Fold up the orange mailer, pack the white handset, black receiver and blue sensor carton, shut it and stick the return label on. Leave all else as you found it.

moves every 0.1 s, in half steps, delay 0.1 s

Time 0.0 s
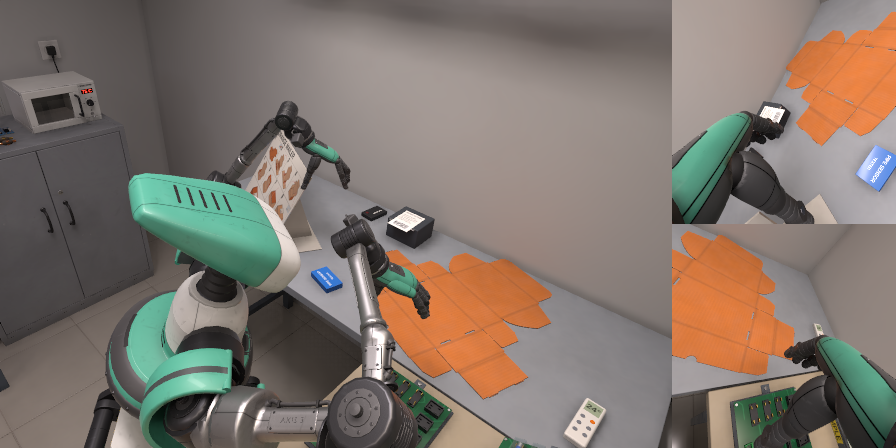C532 R537660421500600500599500517096t515488623i521606624m504606625r487607622l472604602e517626333 L500640523500600499401500483096t515512623i521394624m504394625r487393622l472396602e422656536

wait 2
R500502500
Re498492499 L500502500e489492498
Re495486497 Le481486496
R500498500e493480496 Le474478496
Re495482495 Le472478494
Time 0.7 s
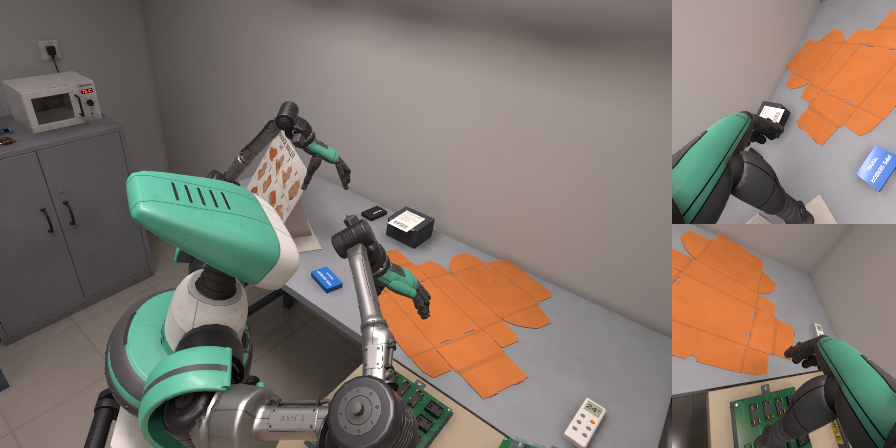C532 R537660422500600500599500517096t515488623i521606624m504606625r487607622l472604602e516625333 L500640523500600499401500484096t515512623i521394624m504394625r487393622l472396602e420654536

Re493478496 Le470474495
Re491474496 L502502500e468470493
Re491472496 Le465468492
R500502500e489470496 Le465464492
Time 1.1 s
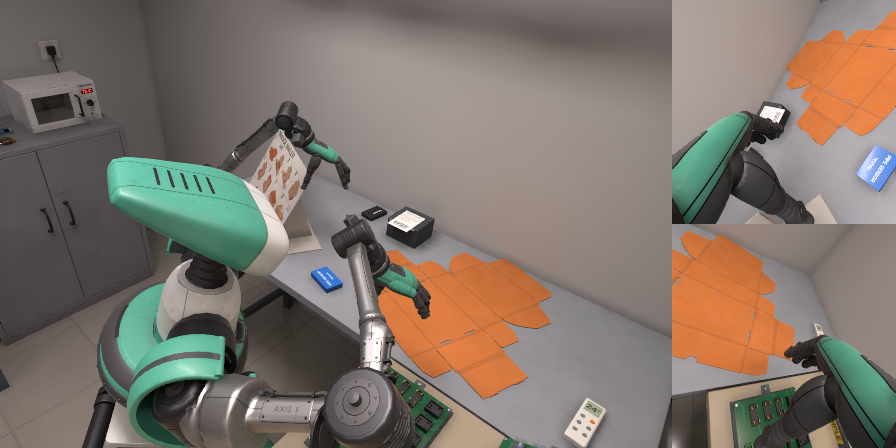C532 R537660421499600500599501517096t515488623i521606624m504606625r487607622l472604602e515621332 L500641523500600499401500483096t515512623i521394624m504394625r487393622l472396602e415649535

Re491470498 Le467464491
Re491468498 Le467462491
Re489462498 Le465456492
R500502500e489462498 Le465452492
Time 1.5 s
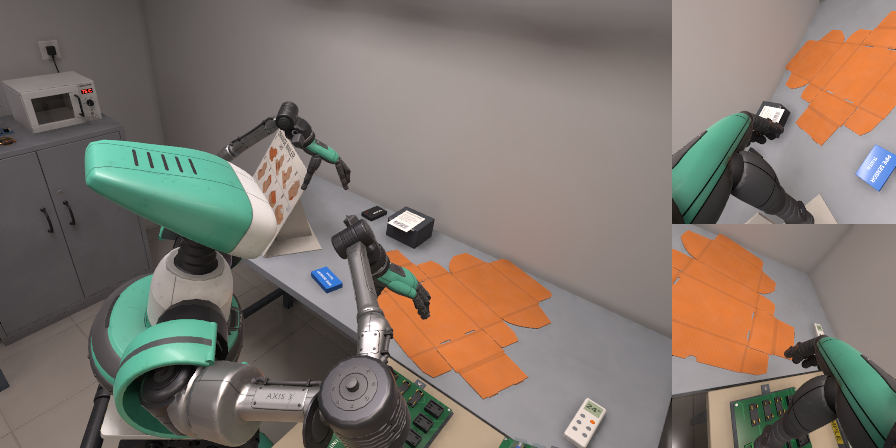C532 R537660421499600499599501517096t515488623i521606624m504606625r487607622l472604602e513615331 L500641523500600500401500483096t515512623i521394624m504394625r487393622l472396602e408642533

Re490464500 Le467452491
R502502500e490464502 L502500500e470454493
Re492466502 Le474456494
R502500500e492466502 Le474454494
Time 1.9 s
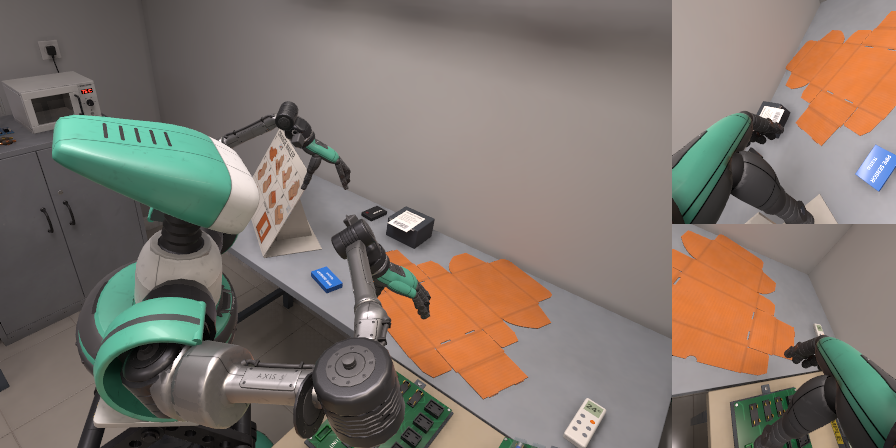C532 R537660421499600499599501517096t515488623i521606624m504606625r487607622l472604602e511607331 L500641523500600500401500484096t515512623i521394624m504394625r487393622l472396602e402633531

Re493466504 Le474452494
Re493466504 Le476452493
R500500498e493470504 Le480458494
Re495474503 L500498500e485464495
